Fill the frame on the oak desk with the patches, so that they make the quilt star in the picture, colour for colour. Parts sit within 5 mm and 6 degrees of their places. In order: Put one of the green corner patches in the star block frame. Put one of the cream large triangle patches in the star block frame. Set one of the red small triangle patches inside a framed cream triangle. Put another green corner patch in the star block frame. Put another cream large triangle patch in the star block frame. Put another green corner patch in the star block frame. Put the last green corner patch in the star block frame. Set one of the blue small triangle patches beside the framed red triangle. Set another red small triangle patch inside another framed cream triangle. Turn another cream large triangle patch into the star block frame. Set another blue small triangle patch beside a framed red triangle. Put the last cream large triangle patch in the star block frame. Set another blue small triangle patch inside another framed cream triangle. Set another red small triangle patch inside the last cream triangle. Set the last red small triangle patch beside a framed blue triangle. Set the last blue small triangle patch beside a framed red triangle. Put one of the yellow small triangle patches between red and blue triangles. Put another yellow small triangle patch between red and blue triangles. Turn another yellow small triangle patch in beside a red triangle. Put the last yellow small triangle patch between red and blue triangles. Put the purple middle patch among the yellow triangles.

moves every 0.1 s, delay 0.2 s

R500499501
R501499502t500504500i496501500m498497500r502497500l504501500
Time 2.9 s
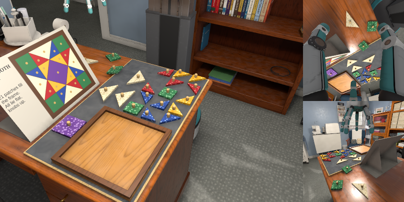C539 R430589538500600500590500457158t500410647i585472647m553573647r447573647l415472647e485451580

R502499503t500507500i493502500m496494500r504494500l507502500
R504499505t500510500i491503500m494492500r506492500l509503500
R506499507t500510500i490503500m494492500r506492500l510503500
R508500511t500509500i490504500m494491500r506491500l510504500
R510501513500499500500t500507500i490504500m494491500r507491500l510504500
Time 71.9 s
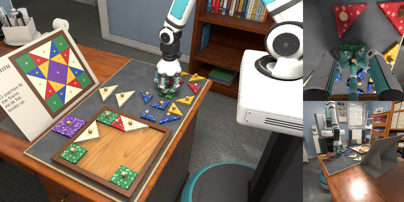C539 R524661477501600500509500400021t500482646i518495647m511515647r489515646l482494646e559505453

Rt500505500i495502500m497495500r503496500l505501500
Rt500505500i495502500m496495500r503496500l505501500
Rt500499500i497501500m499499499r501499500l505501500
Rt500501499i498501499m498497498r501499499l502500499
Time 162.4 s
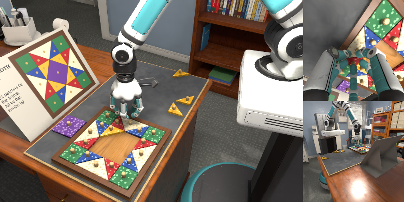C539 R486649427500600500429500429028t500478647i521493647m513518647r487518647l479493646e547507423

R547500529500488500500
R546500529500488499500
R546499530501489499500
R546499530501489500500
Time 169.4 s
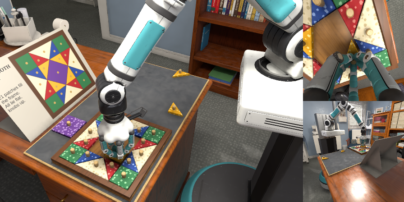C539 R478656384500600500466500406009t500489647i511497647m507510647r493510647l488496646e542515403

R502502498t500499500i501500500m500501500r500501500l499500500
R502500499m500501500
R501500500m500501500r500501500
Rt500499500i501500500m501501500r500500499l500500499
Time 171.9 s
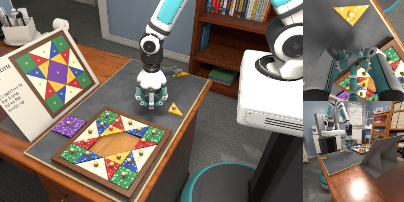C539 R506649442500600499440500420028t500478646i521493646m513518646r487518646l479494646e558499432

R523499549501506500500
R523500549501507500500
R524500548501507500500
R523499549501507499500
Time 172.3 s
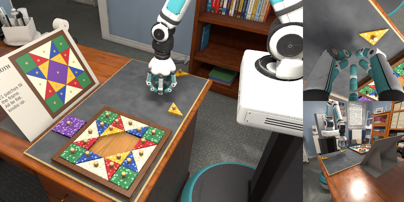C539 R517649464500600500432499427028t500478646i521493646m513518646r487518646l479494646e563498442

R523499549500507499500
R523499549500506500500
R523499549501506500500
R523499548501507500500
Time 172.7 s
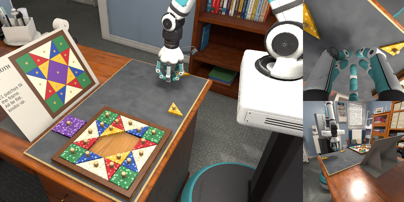C539 R527649486500600499424499435028t500478646i521493646m513518646r487518646l479494646e568500453

R522500547501507499500
R520500541501506499500
R516501533501505500500
R510503521501503500500
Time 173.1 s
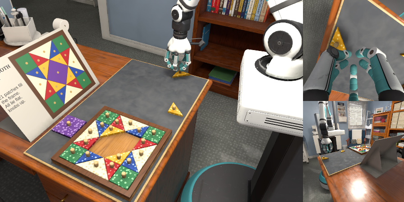C539 R537649507500600499418499443028t500478646i521493646m513518646r487518646l479494646e573502463

R505506509
R502504503501501500500
hold
hold
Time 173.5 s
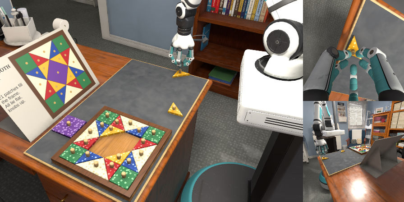C539 R542651517500600500415500447028t500478646i521493646m513518646r487518646l479494646e574505469

hold
hold
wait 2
R500499498
hold
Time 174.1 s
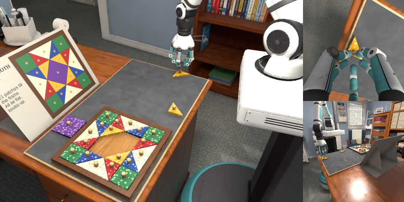C539 R542652517500600500415500447028t500478646i521493646m513518646r487518646l479494646e574505469

hold
hold
R501509500
R501519500t500501500i499501500m500499500r500499500l501500500
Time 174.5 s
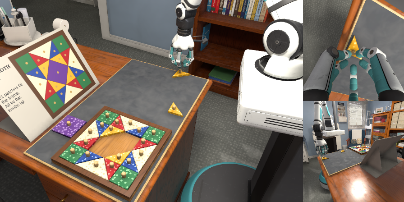C539 R542651517500600500415500447028t500478646i521493646m513518646r487518646l479494646e574505468

R501521500t500504500i496502500m498497500r502497500l504501500
R501518500500500500500
R501511499t500504500i496501500m497497500r503497500l505501500
R500504499t500504500i495501500m497497500r503497500l505501500
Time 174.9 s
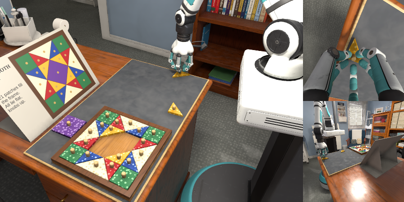C539 R542659517500600500415500447025t500480646i519494646m512517646r488517646l481494647e572509472

Rt500504500m497497500r503497500l505502500
R501500500t500504500i495502500m498496500r503496500l505502500
Rt500504500i495502500m498496500r503496500l505502500
Rt500504500i495502500m498496500r503496500l505502500
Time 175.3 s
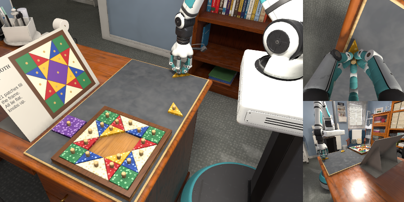C539 R542661517500600500415500447016t500485646i515495647m509513646r491513646l486495647e570511474

R501498499t500505501i499500500m500501500r500499500l501500500
R501492499t500503498i494502496m497496497r503496497l506502496
R500484498t500507495i488504492m493490493r507490493l513504492
R497473492500501500500t500511491i481506488m489484488r511484488l519506487
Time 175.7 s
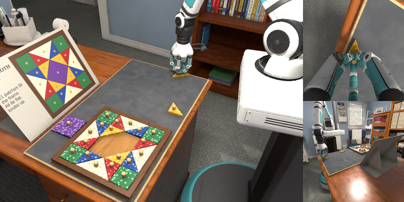C539 R542661517500600500415500447012t500488648i513496648m509513647r492512648l488496648e571511474

R493466483500503500500t500512492i481506488m489484488r511484488l519506487
R487471470500509500500t500511493i482506488m489485489l518506488
R483482459500515500500
R480491454500518500500
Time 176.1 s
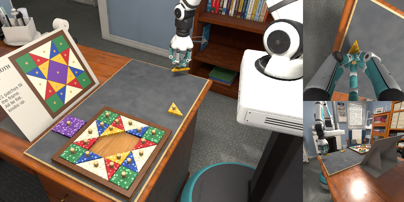C539 R539649512500600500413500451009t500489646i511496646m508511646r493510646l489497646e573504466

R479497453499518500500
R479499453499518500500
R479500453500518500500
R479500453500518501500
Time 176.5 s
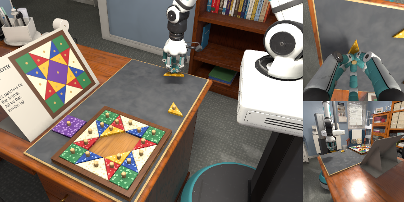C539 R530646492501600500403501476009t500489646i511496646m508511646r493510646l489496646e572499455

R479500453499519501500
R479499453499519501500
R480499453499518501500
R480499453499518500500
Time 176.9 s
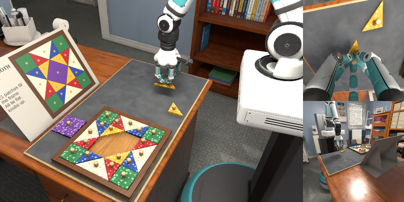C539 R520646471500600501400500504009t500489646i511496646m508511646r492510646l489496646e567497445

R479500453499519500500
R479500453499519501500
R479499453499518501500
R479499453499518501500
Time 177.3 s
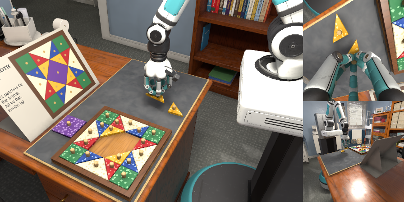C539 R510646450501600501405500532009t500489646i511496646m508511646r492510646l489496646e563497435

R479500453499518500500r512486488l518507488
R479500454499518500500
R479500454499518501500
R479500454499518501500
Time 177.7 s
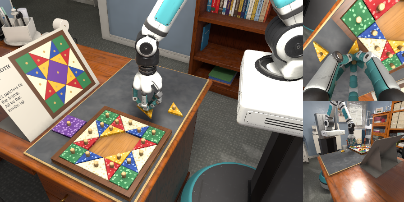C539 R501646429501600501418500557009t500489646i511496646m508511646r493510646l490496646e558499426

R480501456499518500500i483507489r512486489
R484509464499515500500
R488515475499511501500
R494515487
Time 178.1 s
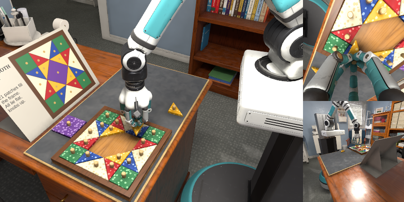C539 R491647409501600501436500577009t500489645i511496646m508511646r493510646l490496646e553502417

R499511496
R501506500500500500500
hold
hold
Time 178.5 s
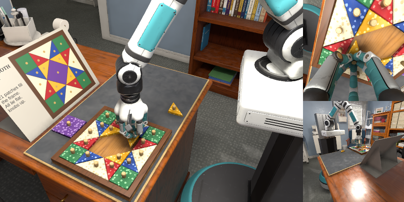C539 R489653404500600500442500581009t500489645i511496646m508511646r493511646l490497646e547507413

hold
hold
hold
R501499502
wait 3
R502503500
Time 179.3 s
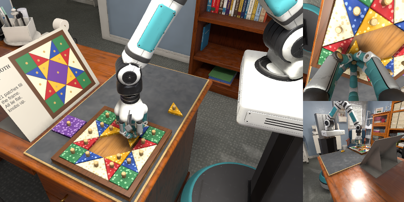C539 R489654404500600500442500581009t500489645i511496646m508511646r493511646l490497646e547508413

R502508500500499500500
R502509500
R502507500500499501500t500508496i487506492m491489492r509489492l513506492
R503504501t500503499i496502498m497496498r503496498l505502498
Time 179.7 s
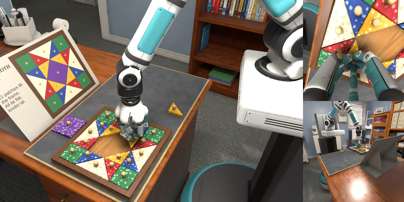C539 R489656404501600500441500581009t500489645i511496646m508511646r493511646l490497646e546509413

R504502501t500499500i501500500m500501500r500501500l499500500
hold
R502500501t500499499m500500499r500501499l499500499
Ri500500499m500500499r500500499
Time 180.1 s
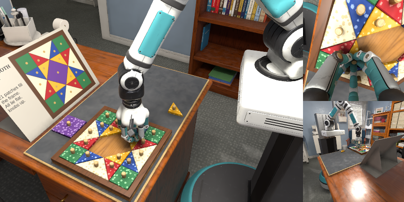C539 R490658404500600500441500581012t500488646i513496647m509512647r492512647l488496647e545510412

R501500501t500497499i502499499m502502499r498502499l497499499
Rt500496500i504499500m502503500r498503500l496499500
Rt500497500i504499500m502503500r498503500
R501498500t500498501l496499501
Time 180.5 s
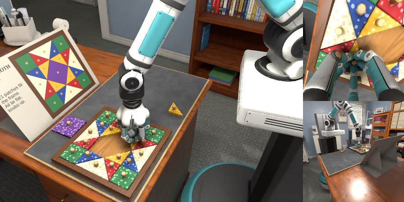C539 R490658404500600500441500581015t500486645i514495646m510513646r491513646l487496646e545510412

R501492500t500495501i505498500m502504500r497503500l495498500
R502486502500499500500t500495501m502502500
R509480509500495500500
R517477518499491500500t500498500l498499500
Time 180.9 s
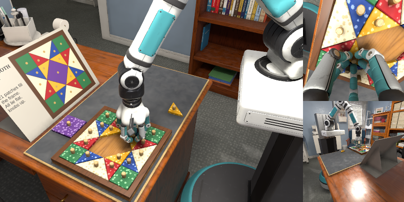C539 R490656404500600500441500580023t500481646i518494646m512517646r489516646l482494646e545509412

R525484529499488500500t500499500
R531494536500485500500
R533499538501484500500
R534499538501484500500
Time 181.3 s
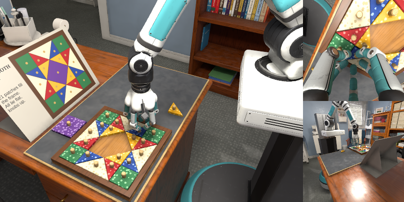C539 R498649413500600500429500570027t500478646i521493646m513517646r487517646l479493646e553502417

R534499538500484499500
R534499538500484499500
R534500538501485500500
R532499537501485500500
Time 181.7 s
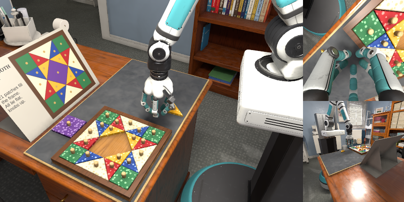C539 R513649430500600499414500551028t500478646i521493646m513517646r487517646l479493646e561497425

R528500531500487500500
R522501525500490500500
R514504516501493499500
R507506508501495499500
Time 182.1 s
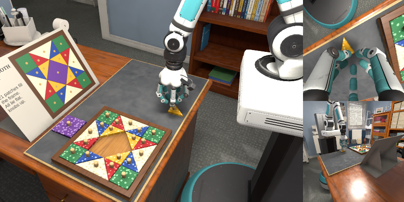C539 R526650445500600499405500532028t500478646i521493646m513517646r487517646l479493646e567495432

hold
R501501501
hold
hold
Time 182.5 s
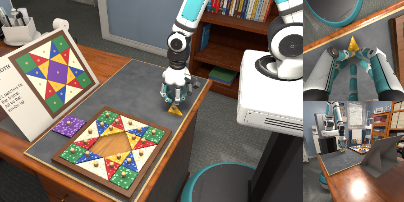C539 R529651448500600500403501526028t500478646i521493646m513517646r487517646l479493646e567495435

R501509500
R501518500t500501500i499501500m499500500r501500500l501501500
R501521500t500505500i496502500m497497500r502497500l504502500
R501518501
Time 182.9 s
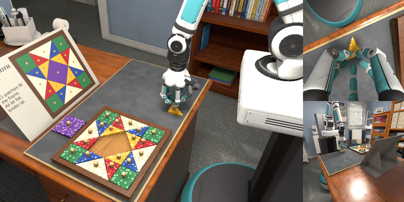C539 R529654448501600500403501526028t500478646i521493646m513517646r487517646l479493646e565496436

R501511501500500501500t500505500i496501500r502497500l504501500
R501505500t500505500i495501500m498497500r503497500l505501500
Rt500505500i495501500m498497500r503497500l505501500
Rt500505500i495502500m498497500r503497500l505501500
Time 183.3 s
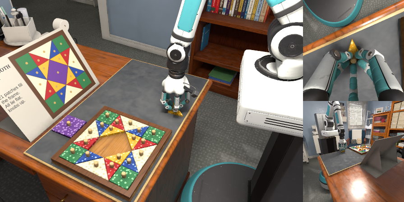C539 R529661448500600500403500526019t500484646i517495646m511515646r489515646l483495647e557501438

Rt500505500i495502500m497496500r502496500l505502500
Rt500501500i495502500r501498500l505502500
R501498501i497501500m500501500r499500500l501500500
R501493501t500506497i493502496m496495496r504494496l508502495
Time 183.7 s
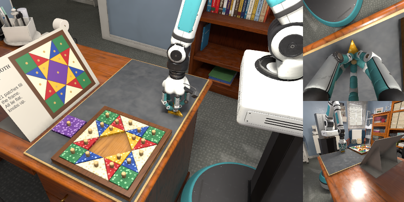C539 R529661448500600500403500526012t500488647i513496647m509512647r491513647l487496647e557501438

R500486500t500511493i486504490m492489491r509488491l514505490
R495474496t500514492i482506487m489484489r512483488l519506487
R489466491r511484489
R478471482i483505489m490486490
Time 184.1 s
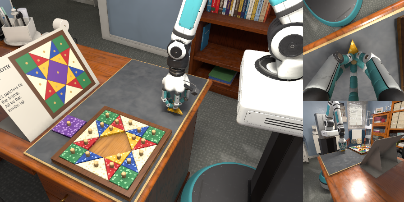C539 R528657448500600500403500526010t500489646i511497647m508511646r492512646l488497647e560499437

R467481474500501500500
R461491470
R459497469499501500500
R460500469499501500500
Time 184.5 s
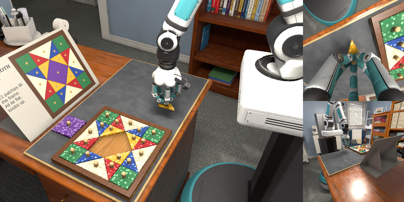C539 R516646439500600501404500527009t500490646i511497646m508511646r492512646l489496646e566495430

R460500470500501500500
R460499470
R460499469499501501500
R461499469499502501500
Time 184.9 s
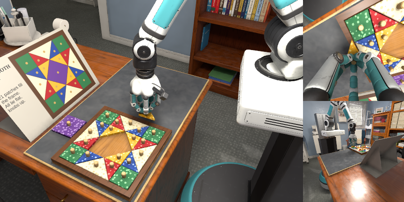C539 R498646425501600501404500528009t500490646i511497646m508511646r492512646l489496646e557499424

R461499470
R460499470
R460499470499501500500
R461500470
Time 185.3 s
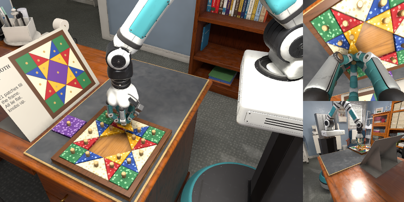C539 R477646409501600501405500530009t500490646i511497646m508511646r492512646l489496646e546508416

R463502471500501501500
R471509477500501501500
R480515484
R490515493
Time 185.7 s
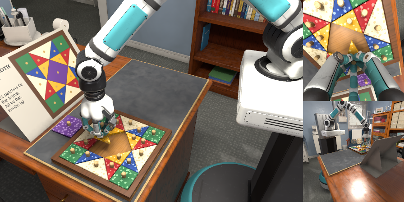C539 R462647398501600501405501531009t500490646i511497646m508511646r492512646l489496646e539516411

R498511498
R501505500
hold
hold
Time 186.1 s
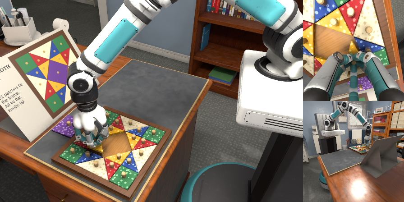C539 R458654394501600500405501532009t500490646i511497646m508511646r492512646l489496646e533523408

R502503501500501501500
R503507500500502501500
R502508500
R500507500t500509495i487504492m492490493r507488492l514504492
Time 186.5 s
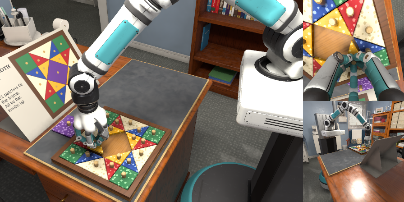C539 R458655394500600500406500533009t500490646i511497646m508511646r492512646l489496646e533524408

R499504500t500503499i495501498m497497498r503496498l505501498
R499502499t500499500i501500500m500501500r500501500l499500500
hold
R501500500t500499499i501500499m500500499r500500499l499500499
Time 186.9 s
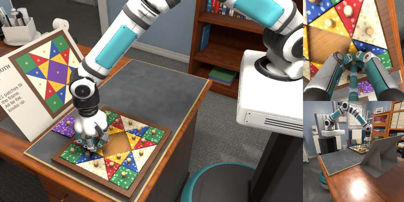C539 R458658394500600500406500533011t500489647i511496647m508511646r492512647l488496647e532526408

Rm501500499r500500499
Rt500497500i503499500m502502500r498502500l498499500
Rt500495500i504498500m503504500r497504500l496499500
Rt500496500i504499500
R501498501i502499500m501501500r499501500l498499500
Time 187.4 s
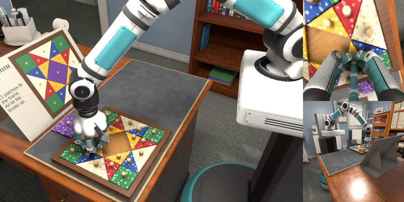C539 R457658394500600500406500533015t500486646i514496646m510513646r491514646l486495647e532526408

R501493501t500496500i504499500m502503500r498502500l496499500
R500487502t500495500i504498500m502503501r498502500l496499500
R494480507l496499500
R487477514r499501500
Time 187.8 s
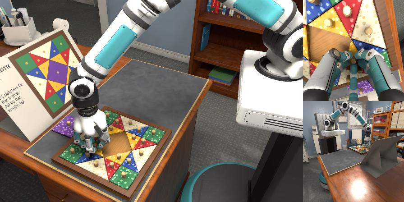C539 R457657394500600500406500533023t500482646i517495646m512516646r489517646l482494646e532526408

R478484524
R470493532
R467499535500501499500i501500500
R468499535
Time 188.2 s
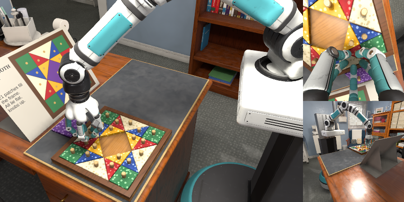C539 R450649402500600500406500533028t500478646i520493646m513518647r487518646l479493647e532525411

R469499534
R470498532500500501500
R475500527
R481501521
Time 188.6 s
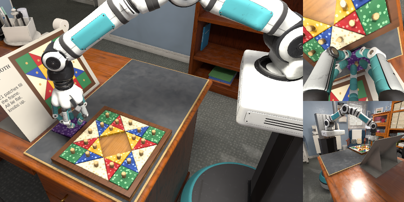C539 R435649417501600500406501534028t500478646i521493646m513518647r487518646l479493647e525536419

R489504513
R495505506
R499503502
hold
